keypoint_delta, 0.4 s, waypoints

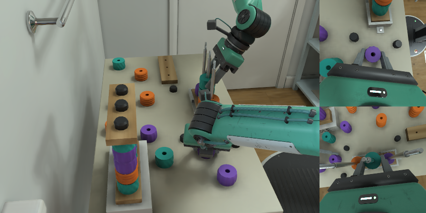R 137 505 814, -53 85 -5, -9 0 100, 46. L 116 595 618, 10 85 52, 98 0 -18, 46. Base. Camera 616, -1 59 80, 100 2 0

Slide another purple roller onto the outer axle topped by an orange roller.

R499504500503501482500501518 L500501500490500502510500498 B500500500
